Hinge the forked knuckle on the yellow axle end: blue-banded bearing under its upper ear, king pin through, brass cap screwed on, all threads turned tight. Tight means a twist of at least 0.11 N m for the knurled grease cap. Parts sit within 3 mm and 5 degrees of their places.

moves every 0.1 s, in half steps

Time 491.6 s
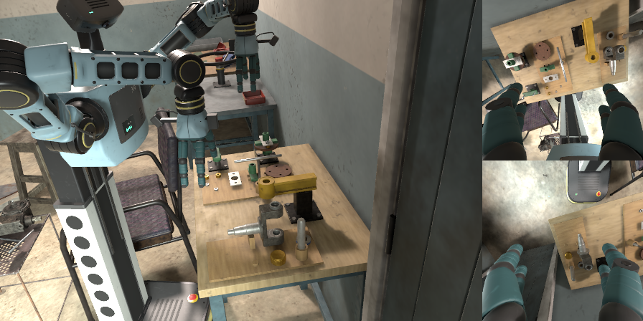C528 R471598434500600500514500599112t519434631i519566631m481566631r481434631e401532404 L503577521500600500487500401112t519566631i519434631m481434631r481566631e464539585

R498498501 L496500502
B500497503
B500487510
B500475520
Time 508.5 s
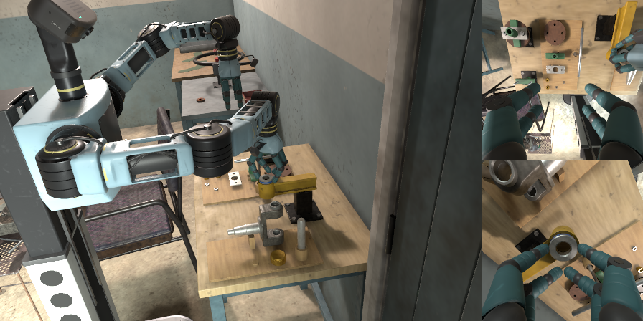C528 R512639490500600500413499549041t519473631i519530631m481510626r481491626e479581420 L488596533501600500514500401063t519540631i519460631m481460631r481540631e425551576

R501454486t500492500i500508500m500521504r500478504 L501528442504500476500
R506444476t500496500i500502500m500518503r500481503 L504542420505500466500
R518438451i500498500m500510502r500489502 L506552404505500458500e517492483
R528442426t500501500m500505501r500494501 L507558394506500454500e528488474
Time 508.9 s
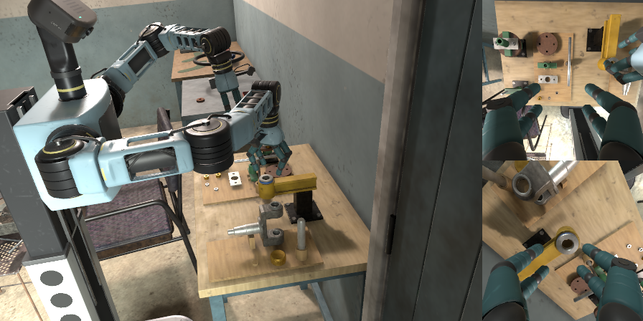C528 R514630486500600501413499549055t519465631i519536631m481531630r481470630e480577417 L490603522519598504514501401063t519540631i519460631m481460631r481540631e427551575

R538456401m500503501 L507560390506502452500e539484461
R545472385500498500500r500498500 L507562388504502452500
R548482379 L507562390504502454500
R548486377498498500500m500501500 L507562390504500456500
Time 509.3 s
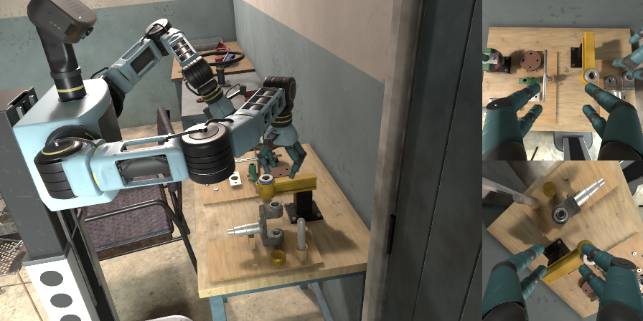C528 R522624467500600501412499548053t519466631i519535631m481534631r481467631e480575402 L493614503546589507514501401063t519540631i519460631m481460631r481540631e436548566

R548486377498496500500 L505562392503500460500
R548486379 L503564392503502464500
R548486383 L503564392503502466500
R543488393498498500500 L503566392502502470500e565534367
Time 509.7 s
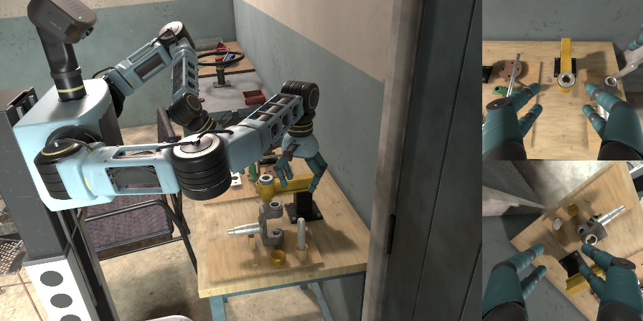C528 R531622446500600501412499547053t519466631i519535631m481534631r481466631e478574390 L494625484564576510514501401063t519540631i519460631m481460631r481540631e450550547

R533490416 L503564394502500472500
R521492443 L500564396502500474500
R508496471 L500562400502502476500
L499558408502502478500
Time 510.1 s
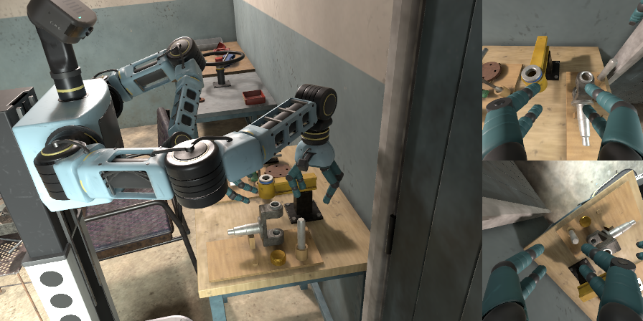C528 R536621434499600501411499546053t519466631i519535631m481534631r481466631e477574385 L495635467574566511514501401063t519540631i519460631m481460631r481540631e458559522

R498498500 L500546426501502482500
L498532448501500486500e503548442
L498516472
hold
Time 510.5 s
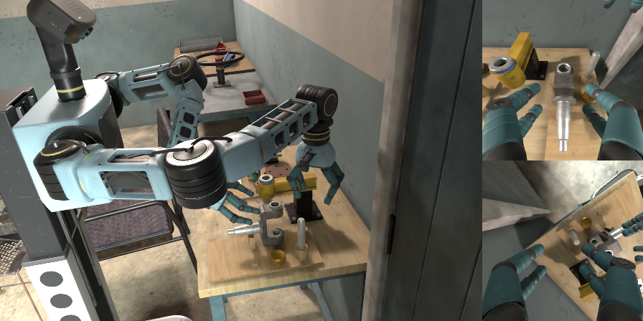C528 R536620433500600500411500546053t519466631i519535631m481534631r481466631e477574385 L496643454581558512514501401063t519540631i519460631m481460631r481540631e459567510

hold
hold
hold
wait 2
R498498504 L498500504
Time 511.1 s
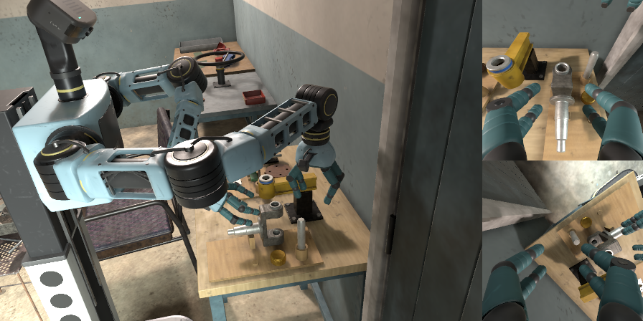C528 R536620433500600500411500546053t519466631i519535631m481534631r481466631e477574385 L496643453581558512514501401063t519540631i519460631m481460631r481540631e459568509

R498498506 L498500506
hold
hold
hold
L506504502
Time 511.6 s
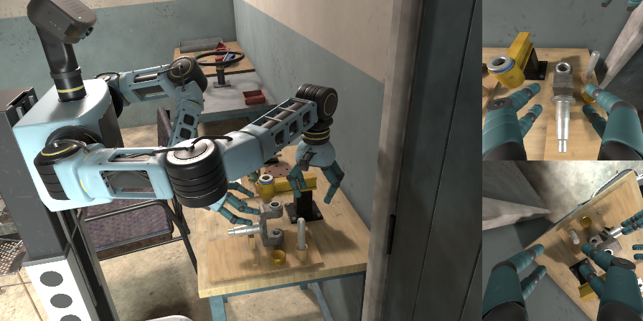C528 R536620434500600500411500546053t519466631i519535631m481534631r481466631e477574385 L496643454581558512514501401063t519540631i519460631m481460631r481540631e459568510

L516510503498502500500
L528518506e507524517
L536524507498502498500e508538521
L538528507e507536517
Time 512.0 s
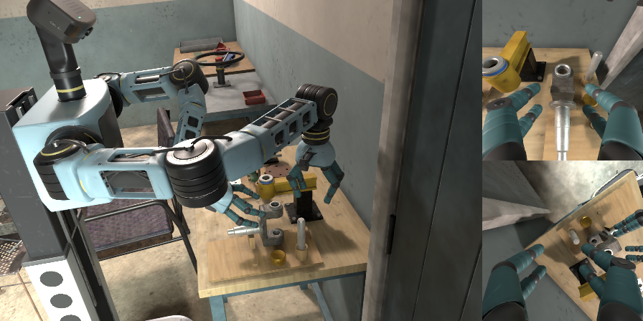C528 R536620434500600500411500546053t519466631i519535631m481534631r481466631e477574385 L500646454581558511513500401063t519540631i519460631m481460631r481540631e460571512

L536526507e504526506
L528520506e502518502
L522516506
hold
